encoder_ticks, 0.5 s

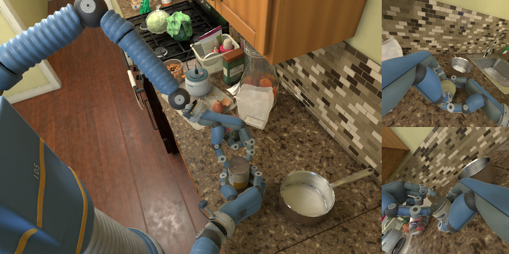R joints 76 40 56 90 -61 35 47, 775 -103 984, 28 91 -31, 96 -29 0, 72, tips 27 25 198, 37 122 200, 7 124 199, -22 122 193. L joints 107 12 38 89 -5 14 5, 777 -88 1062, -3 -64 -77, -100 5 0, 37, tips 26 -31 198, 27 -119 200, 11 -70 119, -19 -65 107. Torso joints 450. Camera 525 -594 1914, 13 65 -75, 93 -34 -13
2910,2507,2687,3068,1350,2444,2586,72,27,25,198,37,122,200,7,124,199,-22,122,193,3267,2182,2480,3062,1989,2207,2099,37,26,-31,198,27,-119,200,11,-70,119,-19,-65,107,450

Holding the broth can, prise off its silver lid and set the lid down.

2910,2507,2687,3067,1348,2444,2587,57,29,63,190,37,97,195,7,114,198,-22,119,192,3248,2183,2484,3054,1981,2213,2096,38,26,-31,198,26,-119,200,11,-70,119,-19,-65,107,450
